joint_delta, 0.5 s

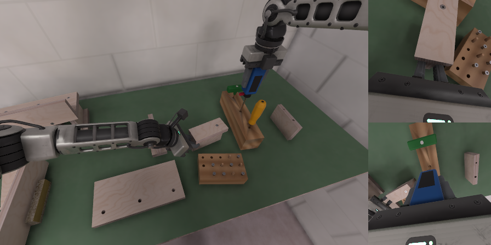R joints 105 29 -120 64 -67 75 20, 570 -228 211, 1 0 -100, 16 -99 0, 42. L joints 56 31 -92 100 -135 33 17, 432 -34 47, 31 -63 -71, -89 -45 0, 17. Torso joints 467. Base. Head 0 50. Camera 117 0 535, 64 1 -77, 1 -100 0

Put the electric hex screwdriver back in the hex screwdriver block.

R477498497497490479501490 L500500500500500500500483 B500500500 E501500
